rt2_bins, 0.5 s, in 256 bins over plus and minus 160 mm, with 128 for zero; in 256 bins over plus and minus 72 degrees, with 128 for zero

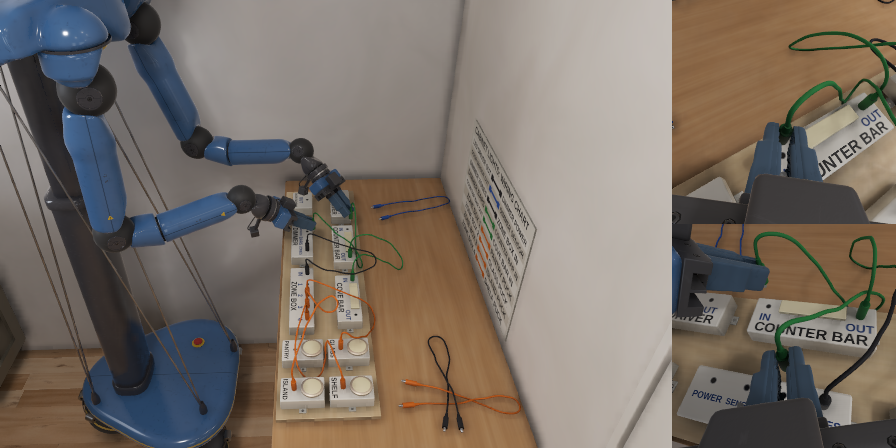R 524 -45 110, 78 27 -57, 34 -94 3, 10. L 636 23 103, 60 -49 -64, -63 -77 0, 10. Base. Camera 548 -1321 1059, 3 80 -60, 100 -4 1

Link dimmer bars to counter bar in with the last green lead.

0 117 130 110 129 129 128 255 123 126 115 128 129 127 255 128 128 128
